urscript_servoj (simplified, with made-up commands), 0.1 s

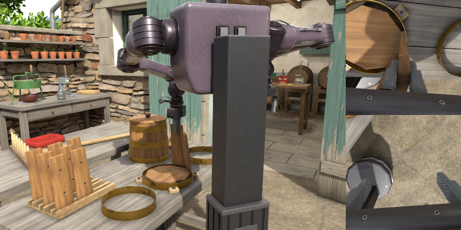R joints 116 82 -129 101 -76 1 -69, 404 -457 322, 0 1 -100, -5 -100 -1, 110. L joints 76 6 -98 69 -72 -13 10, 513 -22 233, 9 -3 -100, 62 -78 8, 16. Torso joints 921. Base. Camera -846 451 594, 93 -31 -19, -32 -95 -1
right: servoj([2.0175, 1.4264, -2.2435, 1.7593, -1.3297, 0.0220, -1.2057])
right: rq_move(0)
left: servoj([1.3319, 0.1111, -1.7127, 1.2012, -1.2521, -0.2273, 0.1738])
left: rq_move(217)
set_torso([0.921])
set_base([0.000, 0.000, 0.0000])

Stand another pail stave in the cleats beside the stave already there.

right: servoj([2.0176, 1.4264, -2.2433, 1.7608, -1.3302, 0.0217, -1.2042])
left: servoj([1.3301, 0.1051, -1.7131, 1.1948, -1.2481, -0.2278, 0.1719])
left: rq_move(254)
